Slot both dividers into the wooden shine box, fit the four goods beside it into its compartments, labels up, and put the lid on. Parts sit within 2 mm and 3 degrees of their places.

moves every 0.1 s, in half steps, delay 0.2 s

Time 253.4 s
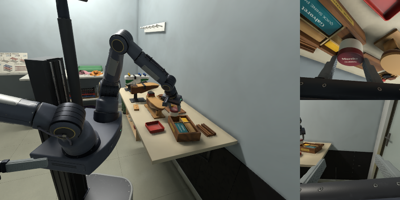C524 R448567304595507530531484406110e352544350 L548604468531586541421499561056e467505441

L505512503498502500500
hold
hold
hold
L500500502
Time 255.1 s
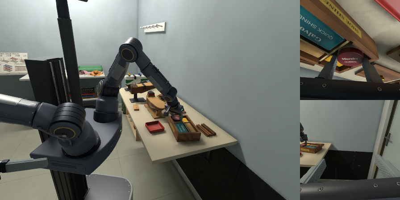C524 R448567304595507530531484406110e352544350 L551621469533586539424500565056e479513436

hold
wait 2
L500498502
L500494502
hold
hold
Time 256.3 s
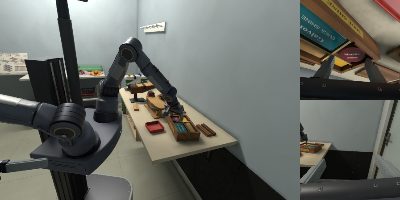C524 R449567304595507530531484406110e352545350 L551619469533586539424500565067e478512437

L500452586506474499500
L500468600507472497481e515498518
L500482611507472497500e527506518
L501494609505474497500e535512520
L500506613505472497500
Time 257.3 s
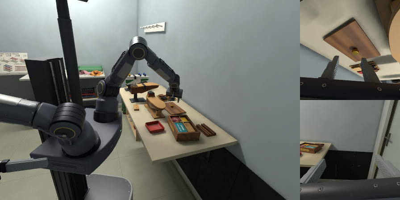C524 R448567304595507530531484406110e352544350 L551608513516581556404499528048e488513451

L501528531
L501512515500498498500
hold
hold
hold
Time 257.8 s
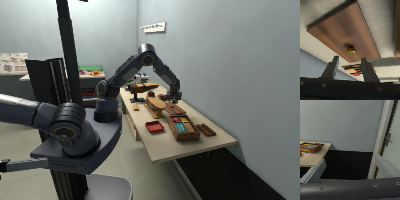C524 R449567304595507530531484406110e352544350 L552617526511580559402500519048e497520455

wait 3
L498500500
hold
hold
L498498502
hold
L498498500500500500493
L501490484e491498484
L502480464500500498476e482492471
L504480433498500498500e473492457
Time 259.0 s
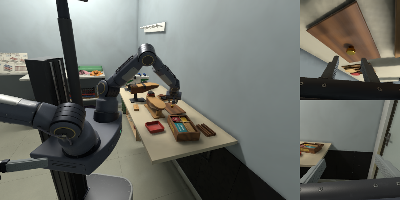C524 R448567304595507530531484406110e352544350 L552617525511580559402500519048e497520454

L506488409497500495461
L508496397
L507496393499500496477
L507496393497500495500
L507496395497500495500e469508446
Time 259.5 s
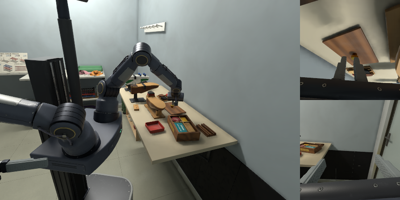C524 R448567304595507530531484406110e352545350 L553613507514580558402503519009e490519443

L506496397497500495500e471512446
L506496397e473514453
L506496397497500497500e474514459
L507496393497500495500
L508496397497500495500
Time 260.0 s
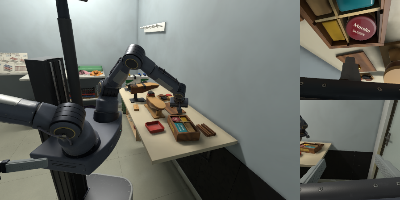C524 R448567304595507530531484406110e352544350 L555612481517580557402507519000e482521429

L508500399497500495500
L506514428
L502528453497500497500
L500526482
L501514496
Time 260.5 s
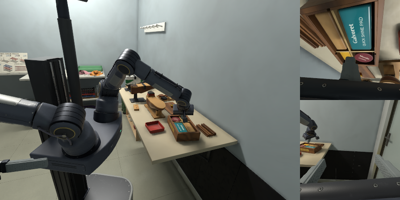C524 R448567304595507530531484406110e352544350 L557612452520581556402511518000e477526420

L500504502
hold
hold
hold
L497500503500496500500
L495504505500492502500
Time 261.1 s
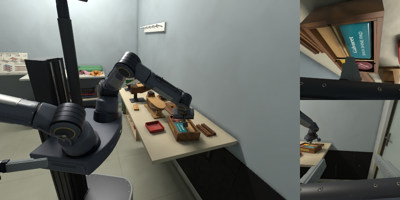C524 R448567304595507530531484406110e352544350 L557616450520581554402512518000e478528419

L495518505
L497530503500496500500e507522487
L500530502
L500518500
L498508500
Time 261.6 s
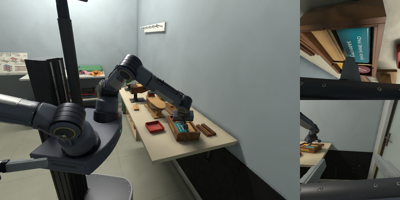C524 R448567304595507530531484406110e352544350 L556621450517581556402512514000e479531418

L498502500
L498502498
L497502497
L497502495
hold
L498498498
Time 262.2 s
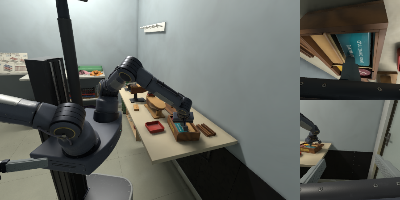C524 R448567304595507530531484406110e352544350 L556622450518581556402512514000e480532417

L498490500
L498476500
L500468502
L500478502
L500490502
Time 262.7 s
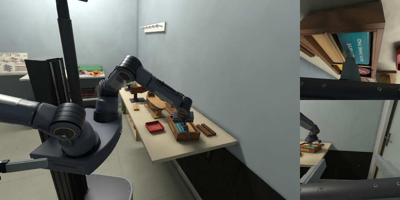C524 R448567304595507530531484406110e352544350 L556620449517581556402512514000e479531417

hold
hold
hold
L498478508
L498458520500502502520
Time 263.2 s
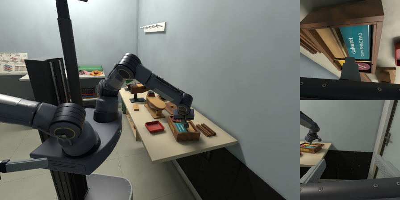C524 R448567304595507530531484406110e352544350 L556617449518581555402512514000e478529418

L496464554502502502500
L492486590503502503537e509478526
L492500611503500505500e516482530
L492504611503502505535e521484535
L492504611503502505500e524484540
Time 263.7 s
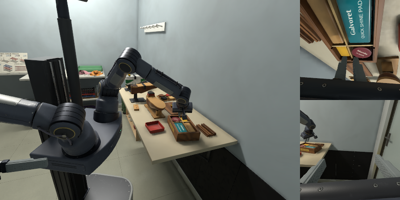C524 R448567304595507530531484406110e352544350 L555611462517581556402510515020e478524423

L490502610501502504500e525484542
L492502611501502504500
L492504609503502505500
L492504611
L492502613503500505500
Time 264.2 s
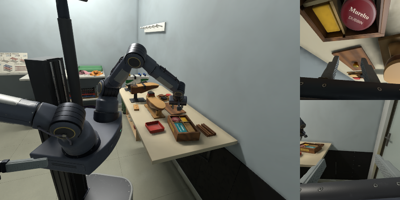C524 R448567304595507530531484406110e352544350 L553612491514581557402505517048e485519434

L490502610503502505500
L493506607501502504500e529502555
L495516589502502502500e531510546
L500522566e529516535
L501518535
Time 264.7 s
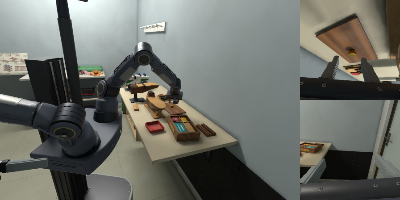C524 R448567304595507530531484406110e352544350 L551614519511580559402501518048e493518449

L499510514500500500500
hold
L500500500
hold
hold
L499520514
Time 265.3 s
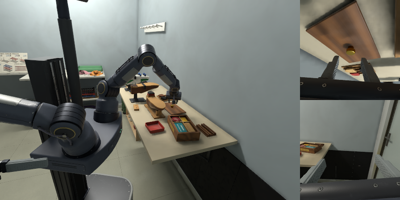C524 R448567304595507530531484406110e352545350 L552617525511580559402500518048e497520454

L500540529
L501548535
L503546533
L504536528
L502526521
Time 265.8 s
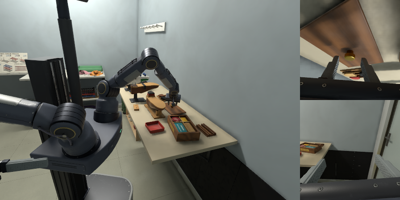C524 R449567304595507530531484406110e352545350 L552625531511580559402500518048e502525456

L499514512
hold
hold
L500498500500498500466
hold
L500500502500500500500
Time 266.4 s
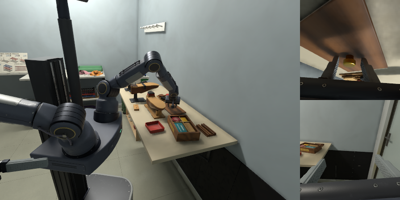C524 R449567304595507530531484406110e352545350 L552630534511580559402500518048e506529460

hold
L498500502
hold
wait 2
L498478502
L500454500
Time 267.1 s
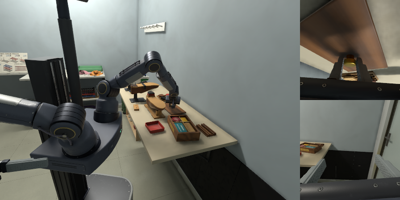C524 R449567304595507530531484406110e352545350 L553629534511580559402500518027e506529459

L506434491500502500500
L511426478500504500500e466460488
L525434452500506500500
L539446427500508500500
L544460413502508500500
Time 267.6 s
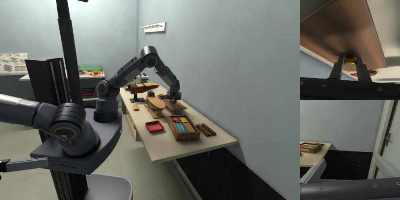C524 R449567304595507530531484406110e352544350 L553618532511580559402500519027e500521459

L541466407500508498500
L536472403500508498500
L528476402500508500500
L520480398500510500500e478504452
L511484394500510500500e474504449
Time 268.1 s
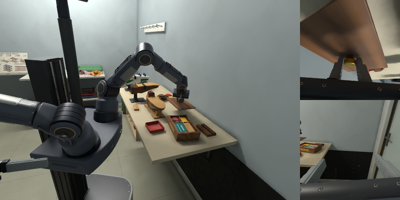C524 R449567304595507530531484406110e352544350 L564607510516580558403500526027e494518449

L501490394500510500500e470504448
L494496398500508500500
L486502397500508500500
L477504399500508500500
L470510401498510500500
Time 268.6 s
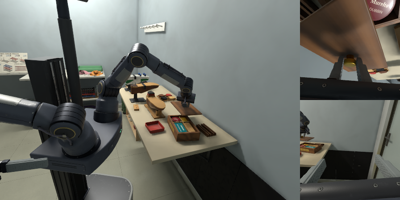C524 R449567304595507530531484406110e352544350 L566604482520580557406500534027e487519437

L468514405498510500500e461508453
L473524427500506500500e473516457
L483532455500504500500e488518469
L492528482e499514485
L497514495
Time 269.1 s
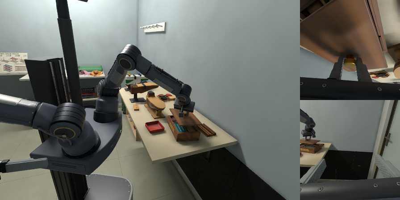C524 R448567303595507530531484406110e352544350 L559608457525580555409500541027e478521425

L498504502
L500500502
L500500502
hold
hold
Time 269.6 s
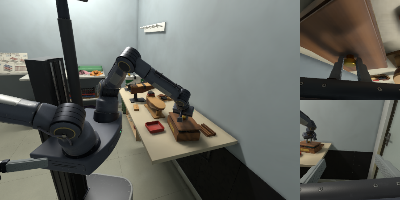C524 R448567304595507530531484406110e352544350 L558612454525580555409500542027e478523423

hold
L496508501
L496518501
L496518501
L498510502
L495506503
